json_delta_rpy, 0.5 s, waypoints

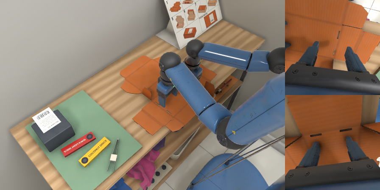R 480 -73 15, 0 0 -100, -100 0 0, 68. L 464 100 79, 1 -8 -100, 0 100 -8, 68. Base. Camera 94 630 890, 44 -45 -78, -72 -69 -1

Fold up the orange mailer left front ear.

{"right": {"position": {"x": -1.1, "y": -0.5, "z": -8.1}, "rotation": {"roll": 0.0, "pitch": 0.0, "yaw": -0.1}}, "left": {"position": {"x": -73.3, "y": 47.0, "z": -57.0}, "rotation": {"roll": 0.2, "pitch": 0.4, "yaw": 0.0}}, "base": {"forward": -0.1, "left": 0.2, "turn_left": 0.0}}
